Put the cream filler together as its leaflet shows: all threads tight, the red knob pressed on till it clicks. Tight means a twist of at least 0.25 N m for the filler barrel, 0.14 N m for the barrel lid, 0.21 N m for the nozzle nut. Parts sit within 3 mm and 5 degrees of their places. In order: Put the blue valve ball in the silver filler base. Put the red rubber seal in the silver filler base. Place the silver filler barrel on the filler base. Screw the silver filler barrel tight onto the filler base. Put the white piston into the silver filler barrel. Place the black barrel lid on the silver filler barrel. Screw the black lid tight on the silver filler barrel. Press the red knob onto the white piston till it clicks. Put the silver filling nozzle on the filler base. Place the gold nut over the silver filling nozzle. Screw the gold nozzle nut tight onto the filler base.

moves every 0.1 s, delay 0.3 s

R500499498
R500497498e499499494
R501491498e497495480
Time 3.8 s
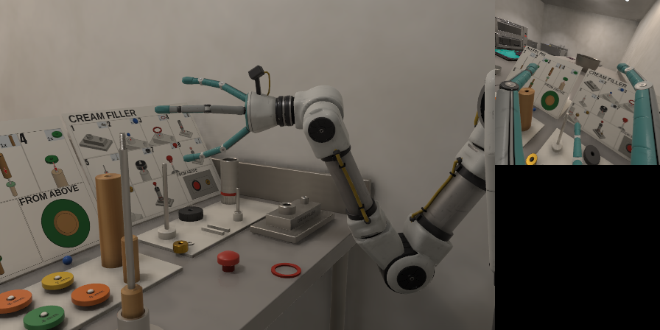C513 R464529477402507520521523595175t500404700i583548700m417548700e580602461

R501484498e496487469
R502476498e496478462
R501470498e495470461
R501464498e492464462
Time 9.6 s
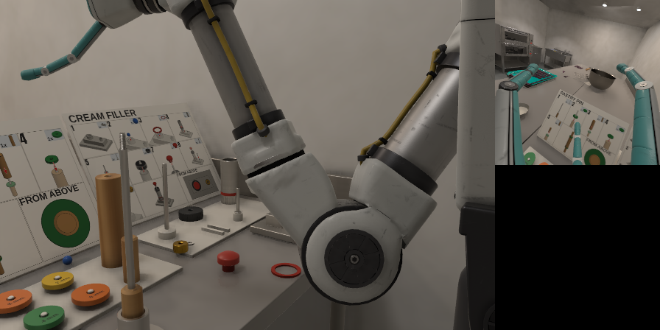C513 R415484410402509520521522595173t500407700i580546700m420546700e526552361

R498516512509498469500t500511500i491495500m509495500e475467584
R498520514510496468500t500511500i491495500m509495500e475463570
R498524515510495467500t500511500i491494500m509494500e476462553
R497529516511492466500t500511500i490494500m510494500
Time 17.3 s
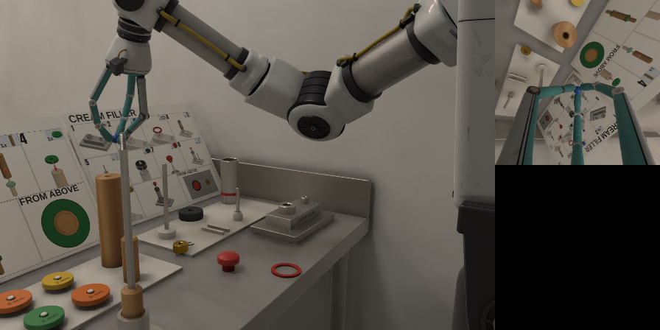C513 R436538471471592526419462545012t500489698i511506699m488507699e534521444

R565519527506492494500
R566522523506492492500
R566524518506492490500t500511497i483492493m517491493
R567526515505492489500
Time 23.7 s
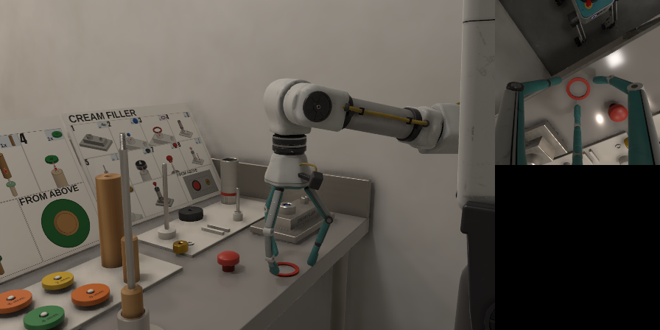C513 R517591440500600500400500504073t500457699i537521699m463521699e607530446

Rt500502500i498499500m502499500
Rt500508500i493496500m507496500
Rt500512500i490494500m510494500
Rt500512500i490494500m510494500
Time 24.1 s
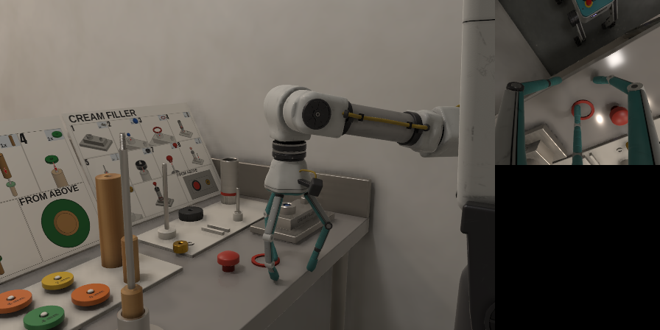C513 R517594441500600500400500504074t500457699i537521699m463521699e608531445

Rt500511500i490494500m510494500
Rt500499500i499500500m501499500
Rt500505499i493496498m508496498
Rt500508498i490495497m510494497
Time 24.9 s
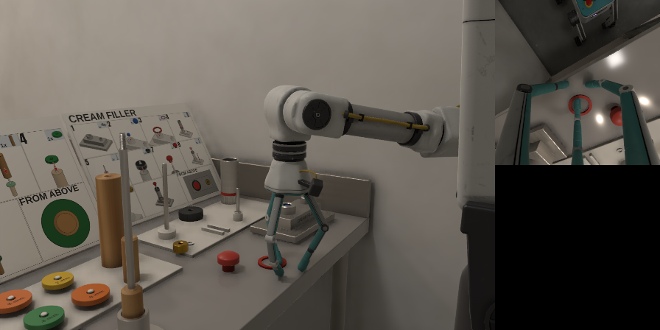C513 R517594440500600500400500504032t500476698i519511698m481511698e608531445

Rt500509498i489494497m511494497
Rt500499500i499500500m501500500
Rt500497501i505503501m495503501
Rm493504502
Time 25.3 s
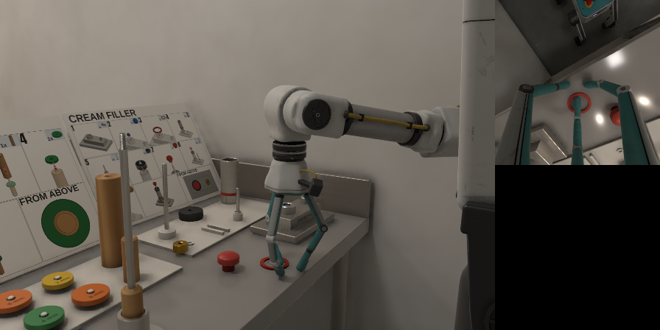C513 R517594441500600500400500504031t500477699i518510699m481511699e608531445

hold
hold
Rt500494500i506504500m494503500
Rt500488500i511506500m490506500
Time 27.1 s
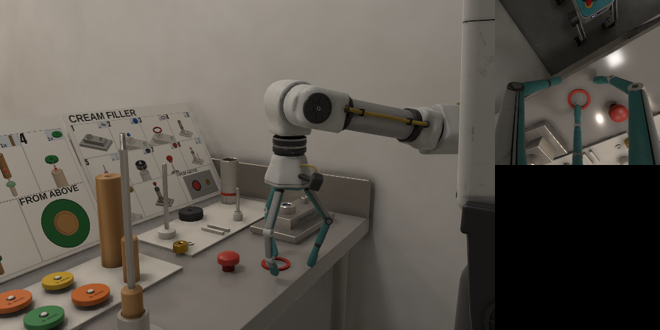C513 R517591441500600500400500504074t500457699i538522699m463522699e608530446

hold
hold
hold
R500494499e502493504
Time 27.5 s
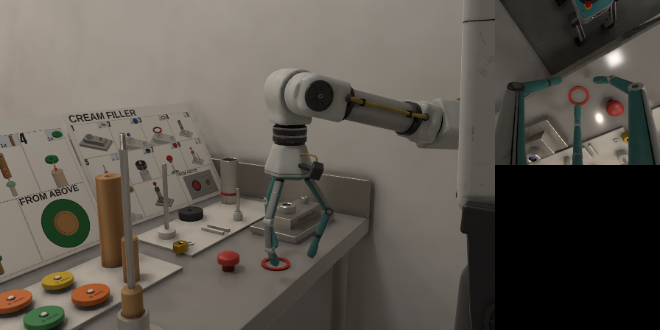C513 R517587441500600500400500504074t500457699i538522699m463522699e607529447

R498490501500498500500e502487509
R494487508501493501500e500480514
R490488514502489502500e498480514
R488495517501487501500
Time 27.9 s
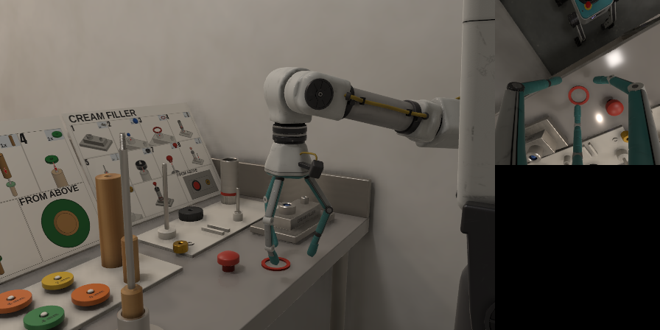C513 R517586441500600500400500504074t500457699i538522699m463522699e607529447

R489504516499488499500
R491508512498491499500
R495509506
R498505502
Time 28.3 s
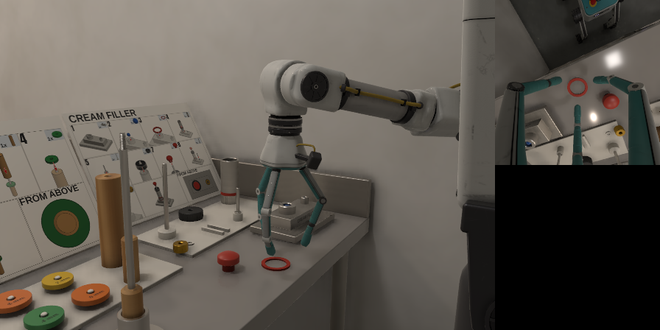C513 R514583445499600501400499494074t500457699i538522699m463522699e606524451

hold
hold
hold
R500505499501500499500
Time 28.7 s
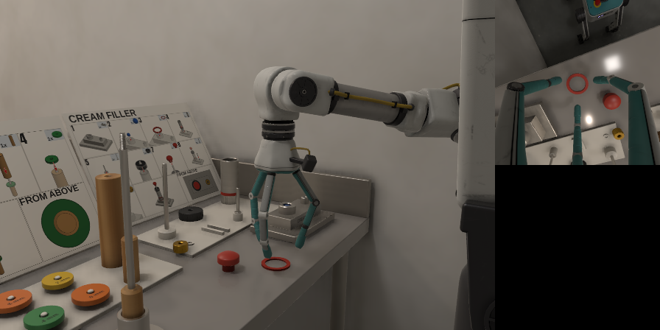C513 R513586447500600500401500487074t500457699i538522699m463522699e604524452

R500510499
R500515499
R499517499
R500516499
R500514499
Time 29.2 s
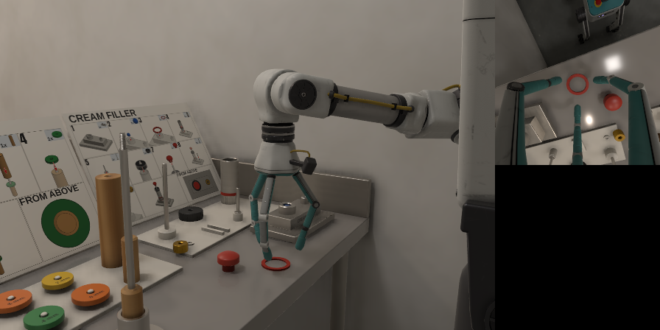C513 R513587448500600500401500487074t500457699i538522699m463522699e603525451

hold
hold
R500501498
Rt500503500i498499500m502499500
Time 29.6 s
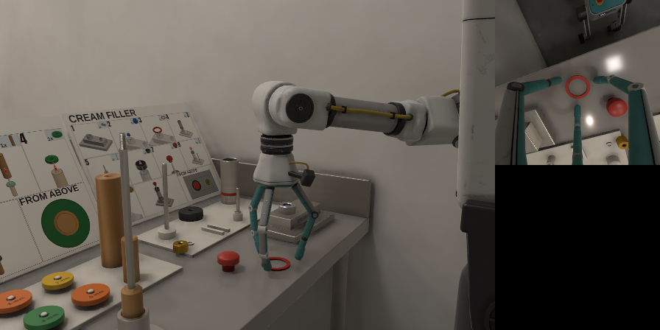C513 R513593448501600500401501487074t500457699i538522699m463522699e603527450

Rt500508500i493496500m507496500
Rt500512500i490494500m510494500
Rt500512500i490494500m510494500
Rt500512500i490494500m510494500
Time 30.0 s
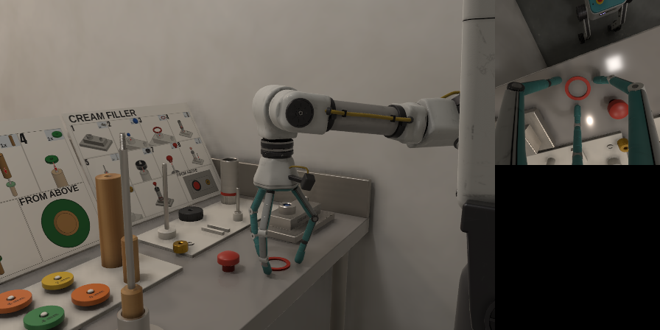C513 R513594448500600500401501487073t500457699i537522699m463521699e603527450

Rt500505500i490495500m510495500
Rt500503499i496498499m504498499
Rt500506498i493495498m508496498
hold
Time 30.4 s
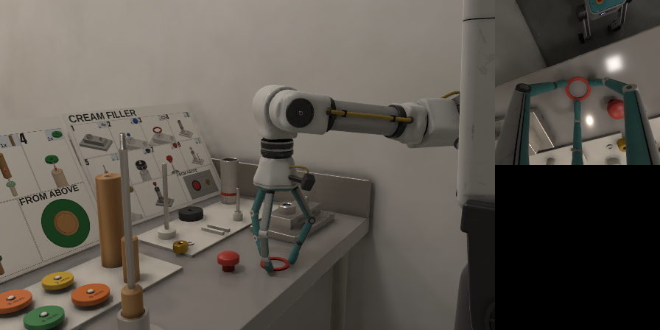C513 R513594448500600500401500487049t500471700i528516699m473516699e603527450

Rm507496498
Ri493496498
Rt500506499i491495498m509495498
Rt500506499i490494498m509495498
Rt500507499i490494498m510494498
Ri489494498m511494498
R501500499t500508498
R501496499
R501488501
R502475509
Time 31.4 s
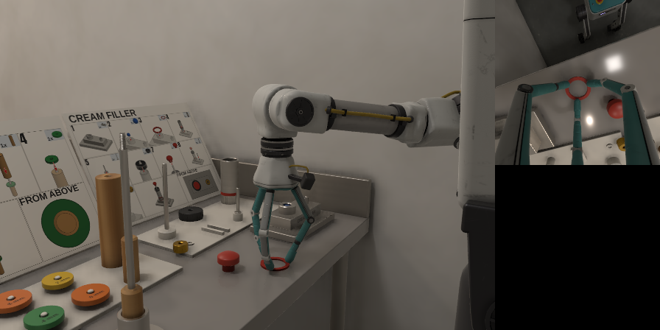C513 R512593448500600500401500487041t500475699i525514699m476514699e603527450

R504462521
R507458537
R510459551500501500500
R513466561
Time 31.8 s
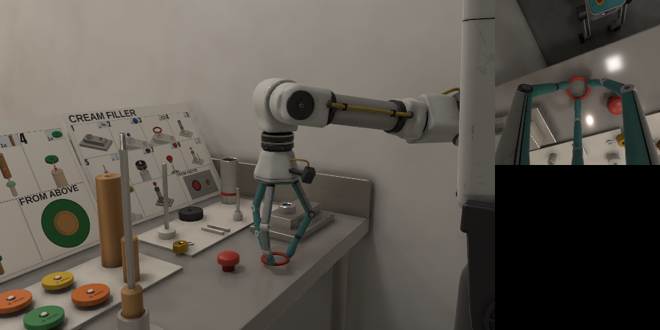C513 R513588450500600500401500488041t500476698i525514699m477514699e604524452

R514471568500502500500
R515478570
R514483570500502500500
R513491562
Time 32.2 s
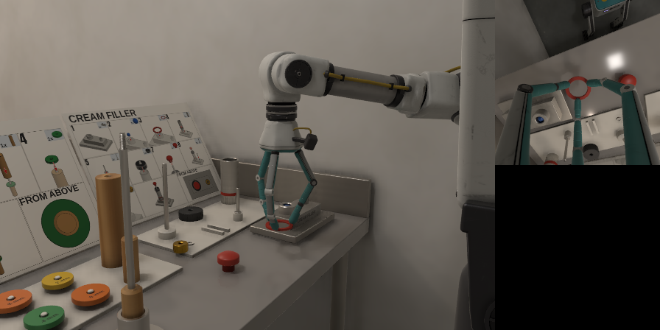C513 R517577468501600500401501488041t500476698i525514699m477514699e607514456

R511496552501502500500
R508501535
R505502520
R502502508
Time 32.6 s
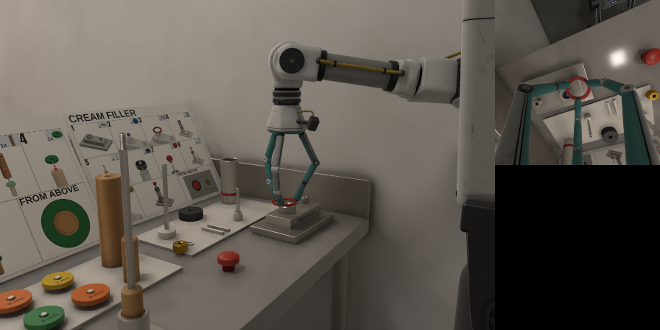C513 R520574486501600499400500490041t500476698i525514699m477514699e607510458

hold
hold
R500499499
hold
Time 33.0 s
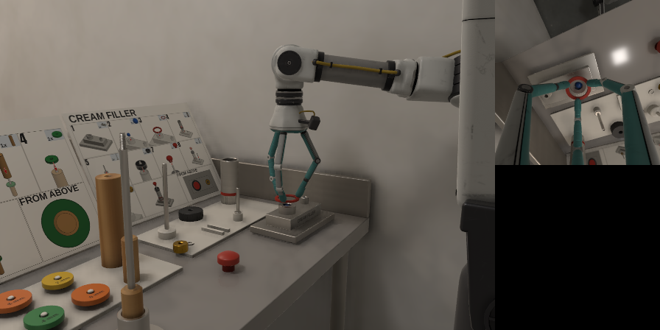C513 R522575494501600500400501491041t500476698i525514699m477514699e607509459

hold
R500499498500502500500
R501500497500507501500
R501502497500511501500
R501504497500515501500
R501505498500516500500
R500505498500516500500
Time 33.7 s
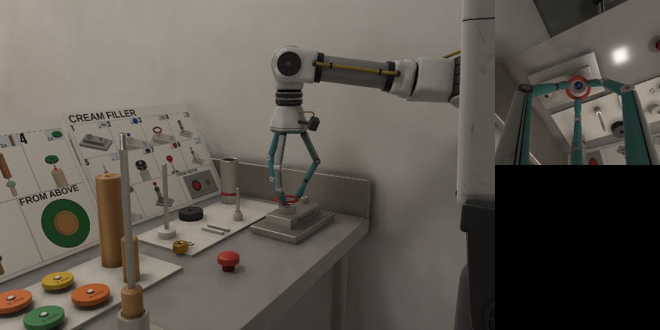C513 R522575493500600500400500495041t500476698i525514699m477514699e607509459

R500505498500516500500
R501505498500516500500
R501505498500516500500
R500505499500516500500
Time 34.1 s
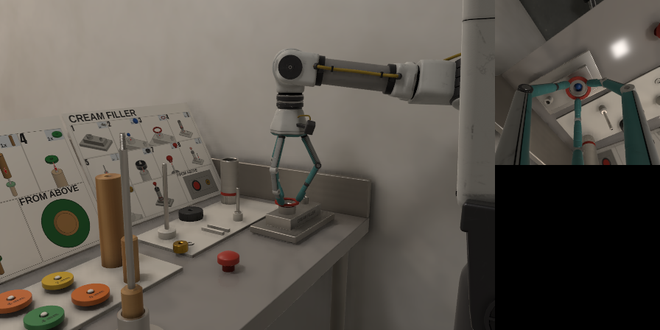C513 R522577493500600500400500509041t500476698i525514699m477514699e607510458

R500506499501516500500
R500506498501516500500
R500506498500516500500
R500505498500516500500
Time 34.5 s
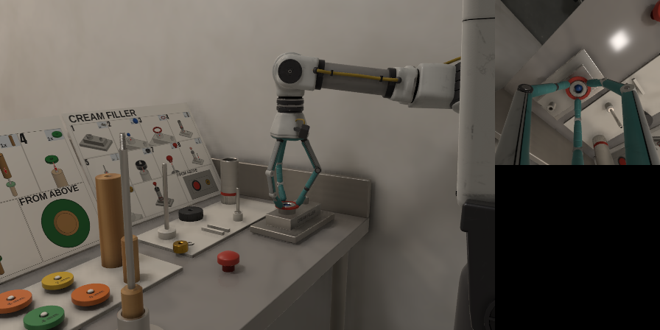C513 R522579493500600500404500528041t500476698i525514699m477514699e607512457

R500504499500514500500t500505499i490495498m508494498
Rt500497500i498500499m500499499
Rt500488501i507505500m491504500
Rt500485501i510507500m489507500
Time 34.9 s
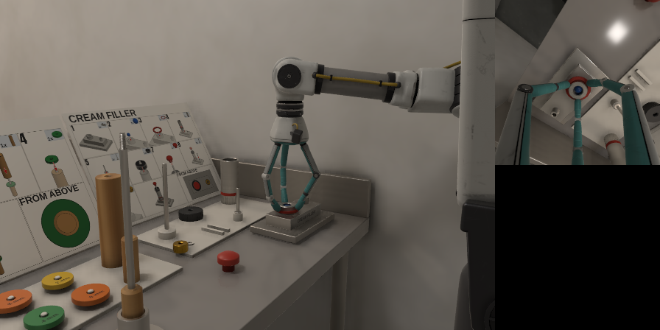C513 R522581493500600500410500544041t500476698i525514699m477514699e606514456

Rt500488501i510506501m489507501
Rt500495500m495503500
hold
hold
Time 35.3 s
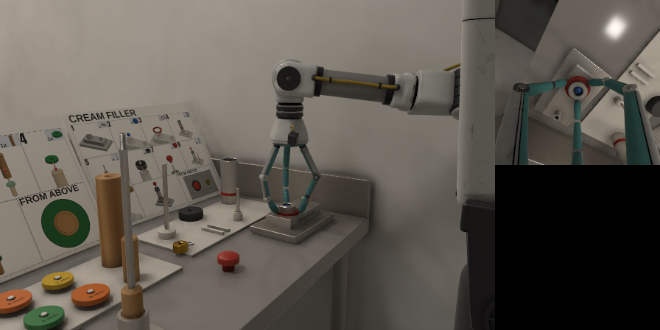C513 R522582493500600500413500549058t500464699i531518699m470517699e606515456

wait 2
R500493498
R500486499
R498474501504497502500
R495464505508492503500
R490460511514485505500
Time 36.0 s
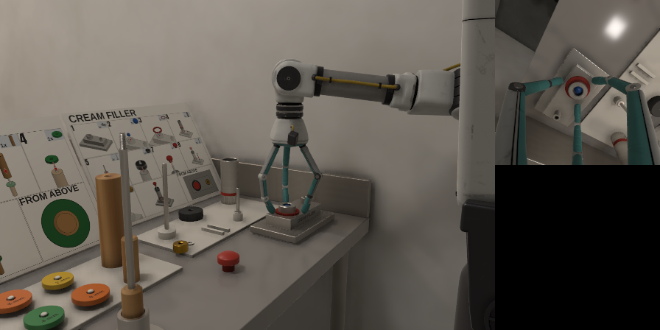C513 R522581493500600500413500549068t500459699i535520700m465520699e606514456

R484461518520477507500t500498500i502501500m498501500
R478465527525470506500
R472468534527463504500
R467469541526458500500
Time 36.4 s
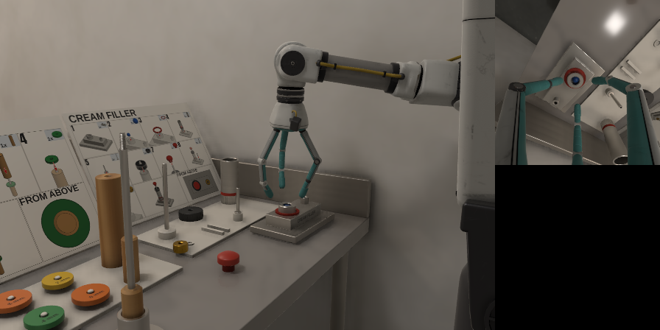C513 R520571496496599509409493541068t500459699i535520700m465520699e608511457

R463471546522455495500
R460473551517453490500
R459476553513452485500
R457478555511452481500
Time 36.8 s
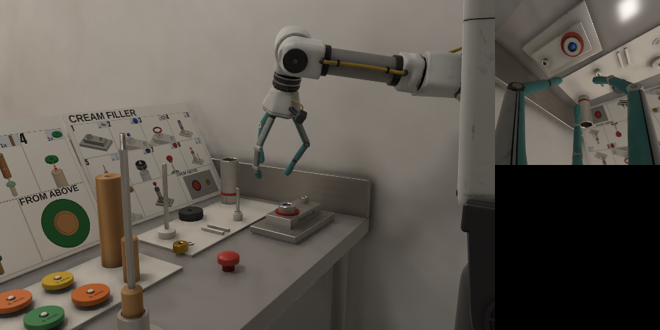C513 R511561509484594532401484499072t500458699i537521700m463521699e609507459

R458481554510453479500
R462486547509458481500
R469491537508466484500
R480496524507477489500
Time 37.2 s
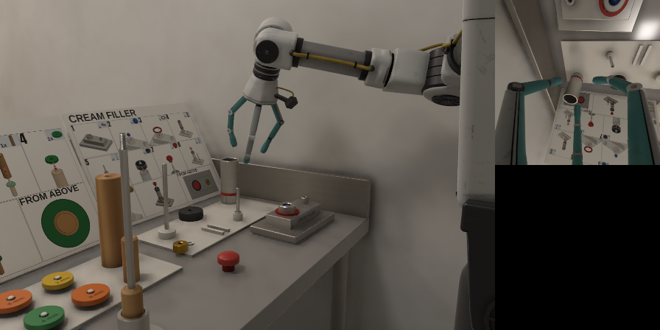C513 R498554526482592535414502450072t500458699i537521700m463521699e596507463

R489499513505486494500
R495500505503493497500
hold
hold
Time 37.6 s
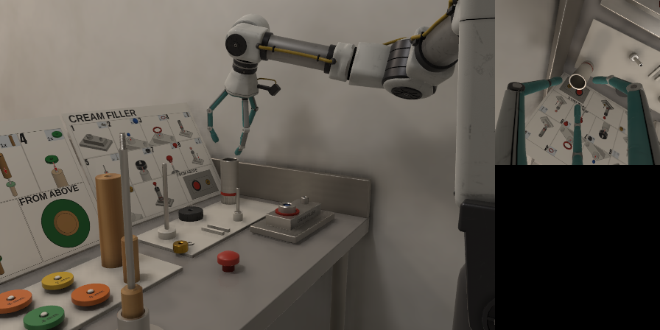C513 R489552538484592536438519424072t500458699i537521700m463521699e578504465

hold
R501499498
hold
hold
hold
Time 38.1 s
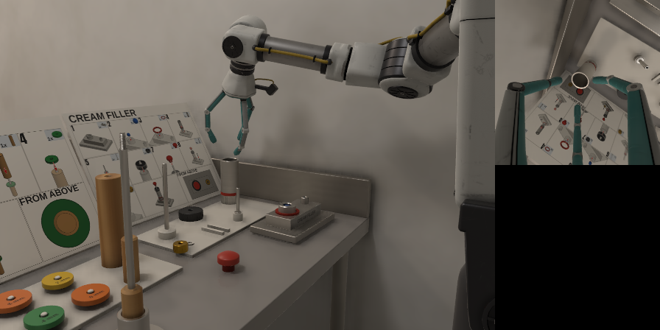C513 R488553540484592537442522422072t500458699i537521700m463521699e576503465

R500506501
R499514503
R499523505
R498526506
R499527504
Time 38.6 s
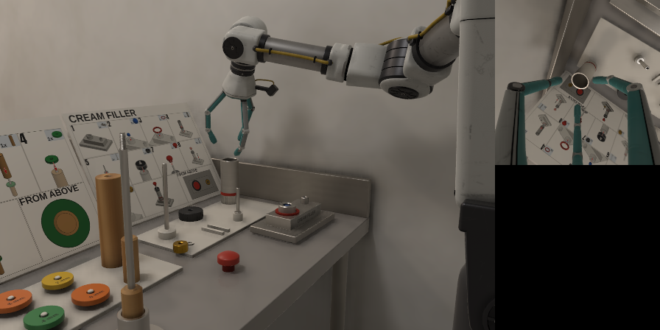C513 R488554540485592537442522422072t500458699i537521700m463521699e576504465

R500526502
R501523499
R500518498
R500511498
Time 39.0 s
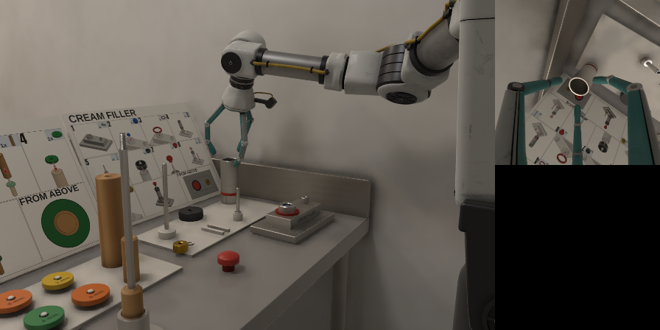C513 R487562542485592536442521422072t500458699i537521700m463521699e575506464

hold
hold
Rt500503500i497499500m502499500
Rt500508500i493496500m507496500
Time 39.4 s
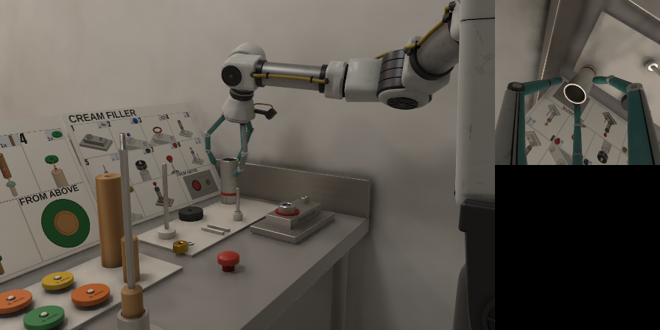C513 R487568542485592537442522422072t500458699i537521700m463521699e574509463

Rt500512500i490494500m510494500
Rt500512500i490494500m510494500
Rt500502500i497498500m503498500
Rt500508498i488493497m510494498
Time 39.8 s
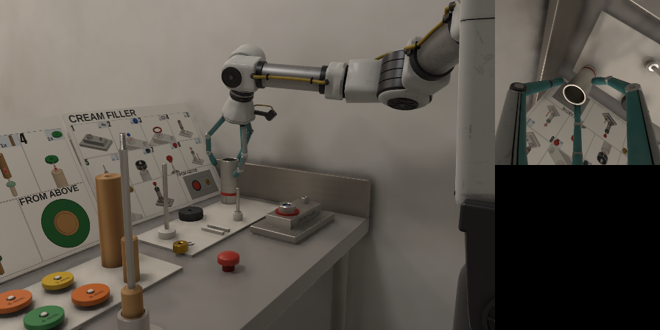C513 R487568542485592537442522422062t500463699i532519700m467519699e574509463

Rt500517495i478487493m520488494
Rt500522493i472484490m526485491
hold
Ri474485491m526484491
Rt500519495
hold
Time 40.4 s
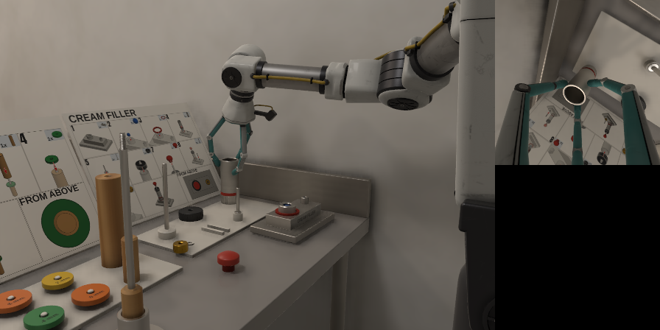C513 R487568542485592537442521422046t500471698i525515699m474515699e574509463

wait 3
R500497499
hold
Ri474486491m525483490
hold
R500497498
hold
hold
R500491498
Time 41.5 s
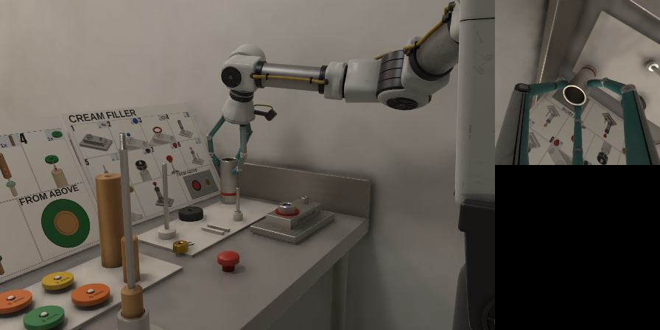C513 R487568542485592536442521422046t500472698i525515699m475516699e574509463

R502484496501501501500m525482490
R507472489501502502500
R515462478501504503500
R526458463501506505500
R535460452500508507500
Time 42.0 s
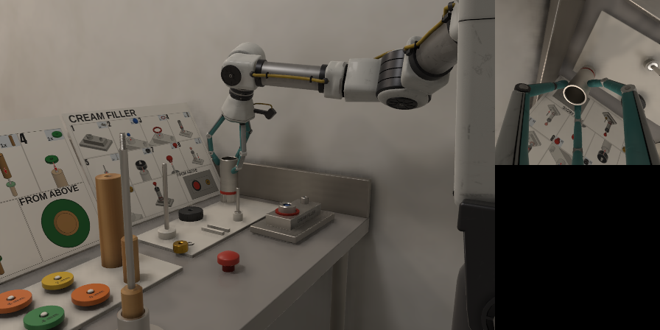C513 R487567542484592537441521422045t500472698i525515699m475516699e574508463

R541467443499509508500
R544473439498510507500
R544479436497511505500m524481490
R544482436495512502500
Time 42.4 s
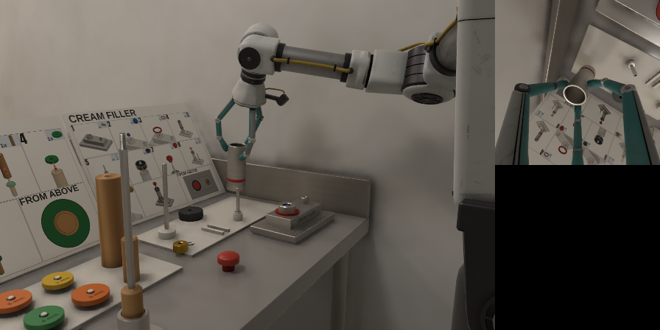C513 R494556532482590539435519426045t500472698i525515699m475516699e587506464

R543487435494513498500
R542490437493514494500
R536495443494513491500
R530498453494511490500
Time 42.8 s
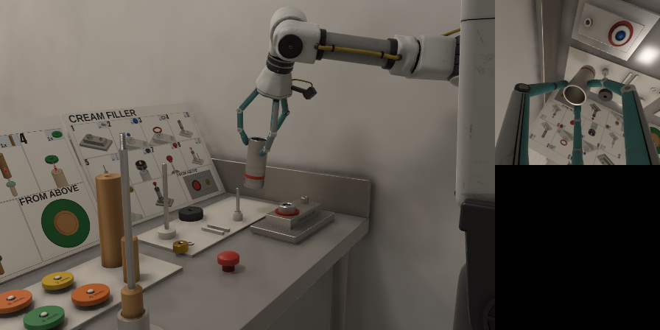C513 R508550513481590539426513434045t500472698i525515699m474515699e607499462

R521501467496508491500
R513502480497505494500
hold
hold
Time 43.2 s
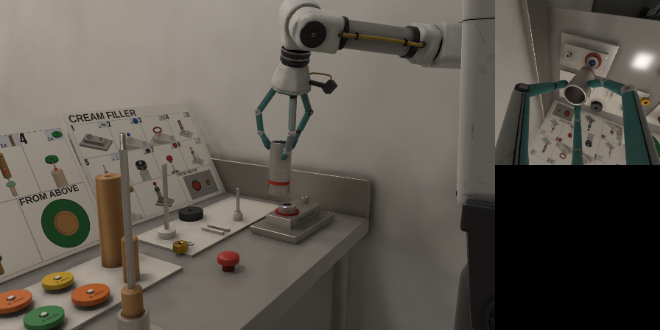C513 R519549496493594535419515443045t500472698i525515699m474515699e614494461

hold
hold
hold
hold
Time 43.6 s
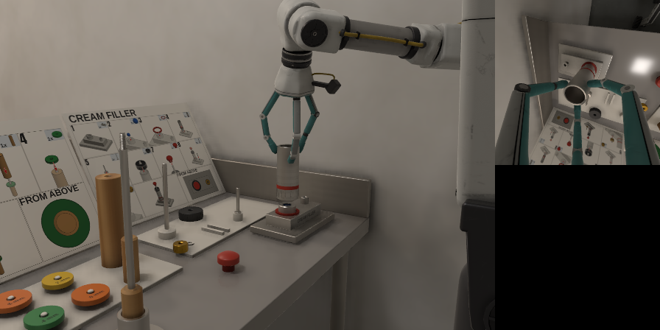C513 R522550493498594533418517445045t500472698i524515699m474515699e614495461

R500497498
R500498498
Rt500518495i475487491m525481489
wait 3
R500498497501502500500
R499499496502504500500
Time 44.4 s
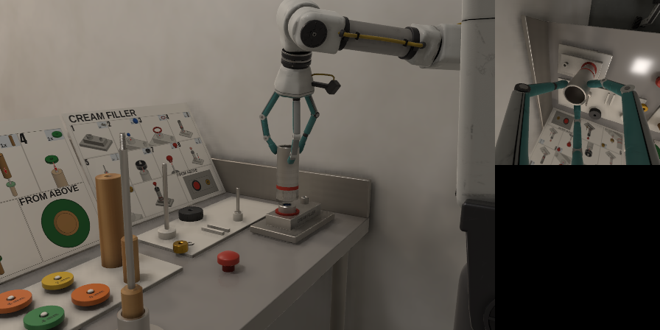C513 R522551493498595533418517445045t500472698i524515699m474515699e614495461

R499501496503507500500
R499502496502508500500
R499503497501509499500
R499503498501510500500i476486492m526481490
